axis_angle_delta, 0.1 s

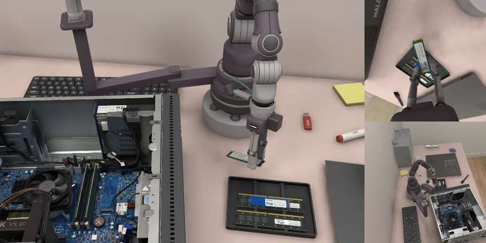R 218 -26 85, 14 -1 -99, -67 74 -10, 21. Camera 699 -255 649, -73 12 -67, 17 98 -1

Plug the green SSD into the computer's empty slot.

position: 0.0 -0.6 1.5; rotation: 0.14 -0.20 -0.97 11.8; gripper: 0.9
